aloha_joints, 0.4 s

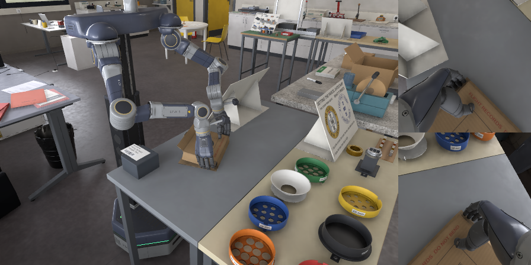R joints 27 58 -91 76 46 -77 117, 523 -74 43, -8 49 -87, 48 -75 -46, 62, tips 15 10 124, 21 87 125, 4 86 125, -12 86 122, -28 88 110. L joints 36 57 -99 90 43 -86 154, 471 117 43, 18 -46 -87, -3 -88 47, 56, tips 16 -15 124, 21 -87 125, 4 -85 125, -13 -86 122, -27 -86 110. Torso joints 705. Base. Camera 1012 -898 730, -48 72 -50, 83 56 1
[0.633, 0.989, -1.729, 1.569, 0.756, -1.495, 2.686, 0.59, 0.016, -0.015, 0.124, 0.021, -0.087, 0.125, 0.004, -0.085, 0.125, -0.013, -0.086, 0.122, -0.027, -0.086, 0.110, 0.465, 1.014, -1.588, 1.324, 0.810, -1.340, 2.050, 0.64, 0.015, 0.010, 0.124, 0.021, 0.087, 0.125, 0.004, 0.086, 0.125, -0.012, 0.086, 0.122, -0.028, 0.088, 0.110, 0.705, 0.000, 0.000, 0.000]

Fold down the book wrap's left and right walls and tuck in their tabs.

[0.608, 0.982, -1.713, 1.546, 0.763, -1.487, 2.685, 0.63, 0.015, -0.008, 0.124, 0.021, -0.083, 0.125, 0.005, -0.085, 0.125, -0.013, -0.086, 0.122, -0.028, -0.089, 0.109, 0.454, 1.011, -1.577, 1.311, 0.826, -1.334, 2.034, 0.64, 0.015, 0.009, 0.124, 0.021, 0.084, 0.125, 0.004, 0.085, 0.125, -0.012, 0.086, 0.122, -0.028, 0.088, 0.110, 0.705, 0.000, 0.000, 0.000]
